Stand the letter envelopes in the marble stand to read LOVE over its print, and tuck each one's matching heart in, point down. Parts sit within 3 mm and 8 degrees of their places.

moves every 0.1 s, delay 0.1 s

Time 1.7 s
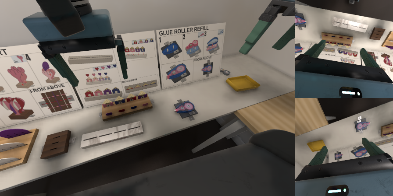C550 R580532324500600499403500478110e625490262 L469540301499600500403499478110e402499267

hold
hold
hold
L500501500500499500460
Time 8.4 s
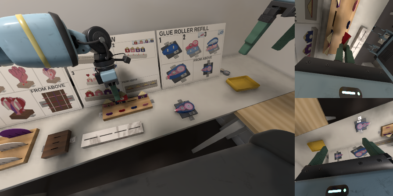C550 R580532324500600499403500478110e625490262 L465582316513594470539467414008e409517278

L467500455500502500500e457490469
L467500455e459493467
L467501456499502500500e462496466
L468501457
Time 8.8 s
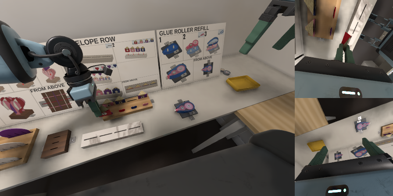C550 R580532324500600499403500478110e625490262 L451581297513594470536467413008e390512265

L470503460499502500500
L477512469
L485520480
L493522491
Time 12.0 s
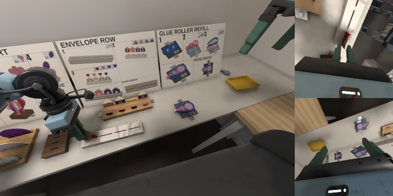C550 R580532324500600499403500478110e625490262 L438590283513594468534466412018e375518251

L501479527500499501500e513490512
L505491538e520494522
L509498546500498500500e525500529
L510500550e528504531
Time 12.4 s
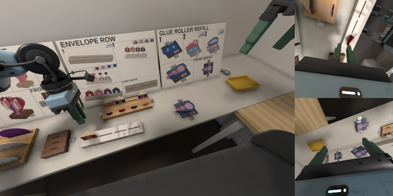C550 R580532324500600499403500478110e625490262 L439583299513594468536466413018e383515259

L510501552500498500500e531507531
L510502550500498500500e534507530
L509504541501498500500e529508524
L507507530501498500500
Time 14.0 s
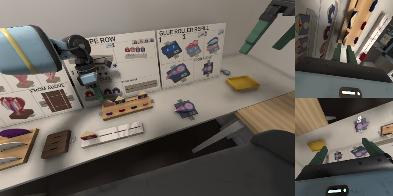C550 R580532324500600499403500478110e625490262 L446589323515594469539466415018e399521275

L502516495
L503515495
L502512496
L501506497
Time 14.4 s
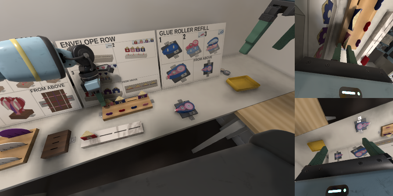C550 R580532324500600499403500478110e625490262 L446595321514594469540466415018e399524275

L500501499
hold
L500500500500500500489
L500500500
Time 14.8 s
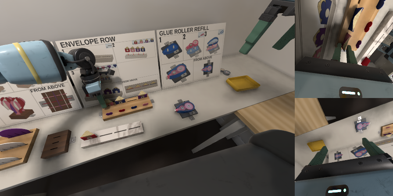C550 R580532324500600499403500478110e625490262 L447597320514594469539466415018e398525275

hold
hold
L500500500500500500497
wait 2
L500491500
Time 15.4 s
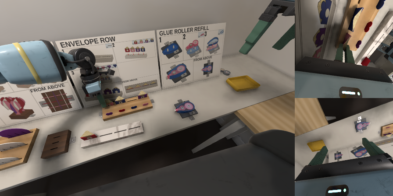C550 R580532324500600499403500478110e625490262 L447597320514594469539466415007e398525275

L500481500
L500469498
L501465493e496480492
L504471480500501500500e491479488
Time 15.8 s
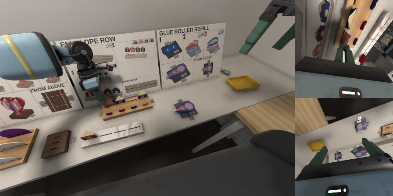C550 R580532324500600499403500478110e625490262 L447590320514594469539466415007e398521273

L506483467500502500500e485483484
L507492456500502500500e480488481
L508498449499502500500e479491480
L509500447499502499500e481491480
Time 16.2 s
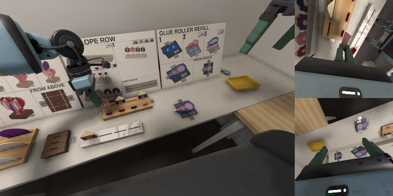C550 R580532324500600499403500478110e625490262 L449581307513594469538467414007e392514267

L509503450499502499500
L507511462500502500500
L504520475
L502523488499501500500
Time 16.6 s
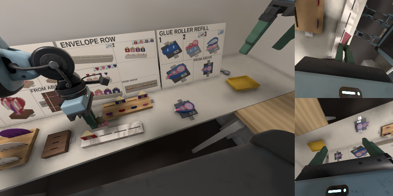C550 R580532324500600499403500478110e625490262 L452583287512594469535467412007e385511260

L501520496
L500511500
L500504500
hold
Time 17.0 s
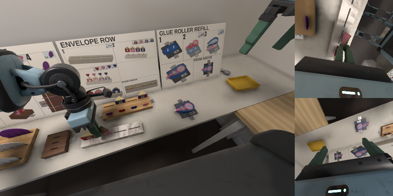C550 R580532324500600499403500478110e625490262 L453591283512594468534466412007e384515261

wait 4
L500501501
L499502503500499499500
L499504504
L499504503
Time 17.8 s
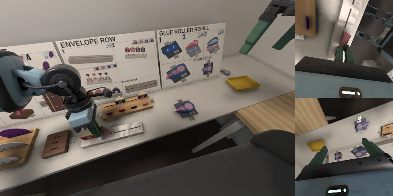C550 R580532324500600499403500478110e625490262 L453591284513594468534466412007e384516261

L499505501
L500505499
L500505499
L500505500
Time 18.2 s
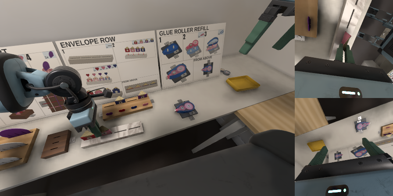C550 R580532324500600499403500478110e625490262 L453593284513594468535466413007e384517262

L500505501
L500503501
L500501500500500500510
hold
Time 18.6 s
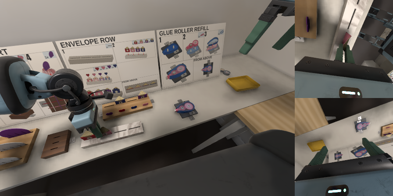C550 R580532324500600499403500478110e625490262 L452595284513594468534466413007e384518262

hold
hold
L500500500
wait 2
L499492503
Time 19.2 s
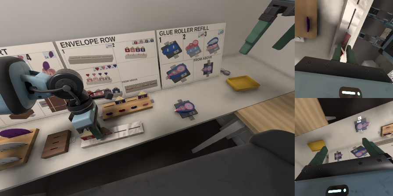C550 R580532324500600499403500478110e625490262 L452595284513594468534466413017e384518262

L498484506
L498476510e502487497
L500472514e506486500
L507479521e513490508
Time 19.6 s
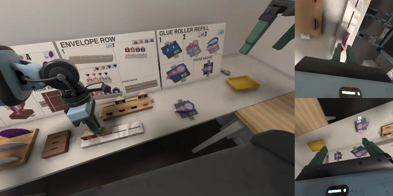C550 R580532324500600499403500478110e625490262 L452587288513594468535466413017e385515261

L516490528
L524497535500499500500
L529499540500498500500
L530500542
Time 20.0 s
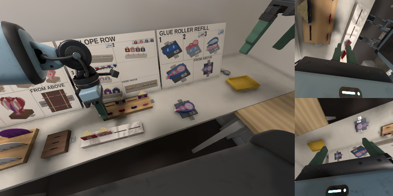C550 R580532324501600499403500478110e625490262 L459583301513594468535465413017e393513268

L530500542500499500500
L530500542501498500500
L530501542e547510521
L529501540501499500500e551510519
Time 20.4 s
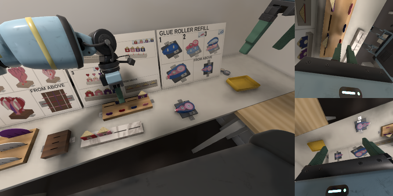C550 R580532324501600499403500478110e625490262 L474583321514594468538465414017e416518281

L528501538501499500500
L524504532
L520507525500499500500
L513511515
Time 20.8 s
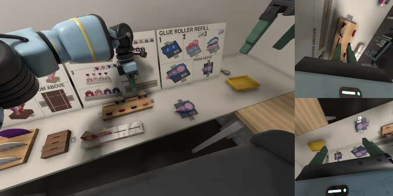C550 R580532324501600499403500478110e625490262 L484584334514594469538465414017e433523286

L507514505501499501500
L502511500
hold
L500501500
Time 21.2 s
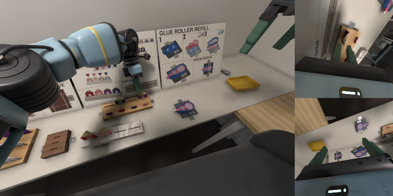C550 R580532324500600499403500478110e625490262 L487588336514594469540466415017e441528287

hold
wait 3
L500505498
L501511497
L502515496
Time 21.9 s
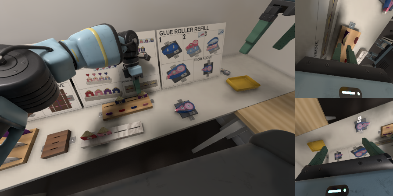C550 R580532324500600499403500478110e625490262 L487590336514594469540466415017e440528287

L503516495
L503515495
L502512496
L501506498
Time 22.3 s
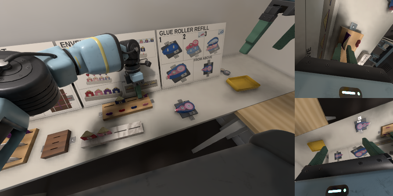C550 R580532324500600499403500478110e625490262 L488596334514594469540466415017e438531287

hold
hold
L500500500500500500489
hold
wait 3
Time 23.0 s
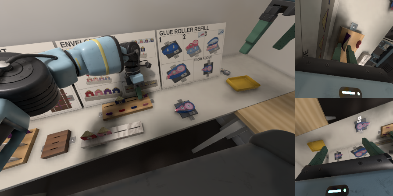C550 R580532324500600499403500478110e625490262 L488597333514594469540466415011e438532287

hold
hold
L500500500500500500497
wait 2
L500493500
L500484500
L500472499
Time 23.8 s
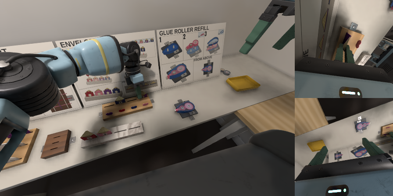C550 R580532324500600499403500478110e625490262 L488596333514594469540466415007e438531287

L498466496
L494470488500501500500
L490480478
L485490467500501500500e461477489
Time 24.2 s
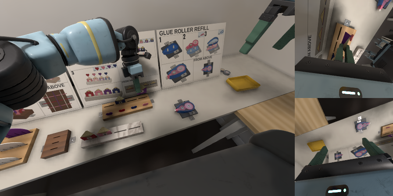C550 R580532324500600499403500478110e625490262 L487584331514594469539466414007e434523286

L481496459
L479499455499502500500
L479501455
L480500455499502500500
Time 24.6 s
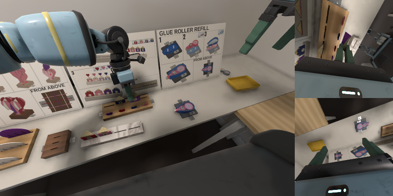C550 R580532324500600499403500478110e625490262 L480581315513594469538467413007e416515280

L480501455
L480501457500502500500e469491480
L482504461e473492481
L487513472499501500500
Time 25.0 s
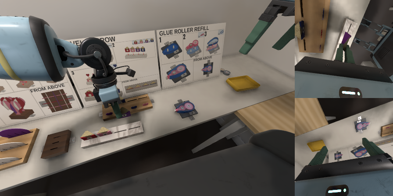C550 R580532324500600499403500478110e625490262 L471581296512594469535467413007e401511272

L492521483
L497522493
L499518498
L500510500
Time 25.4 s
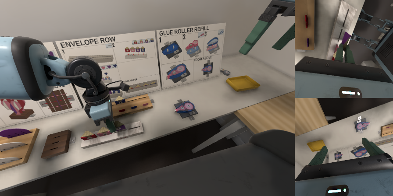C550 R580532324500600499403500478110e625490262 L467588287512594468534466412007e396513269

hold
hold
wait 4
L500501501
L499502502500500499500
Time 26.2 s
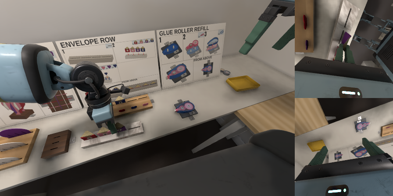C550 R580532324500600499403500478110e625490262 L467591287512594468534466412007e396515270

L499503503
L499504504
L499505502501500500500
L500505499
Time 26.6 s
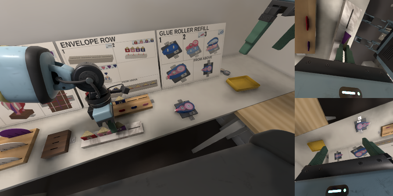C550 R580532324500600499403500478110e625490262 L466593288513594468534466412007e395516270

L500505498
L500505500
L500505501
hold
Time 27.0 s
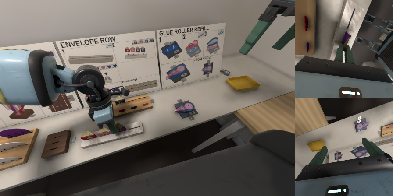C550 R580532324500600499403500478110e625490262 L466595288513594469534466412007e395517271

L500501500500500500510
hold
hold
hold
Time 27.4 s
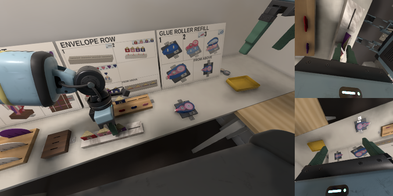C550 R580532324500600499403500478110e625490262 L466595288513594469534466412017e395517271

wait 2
L499492503
L498484506
L496476510e500486495
L495472514
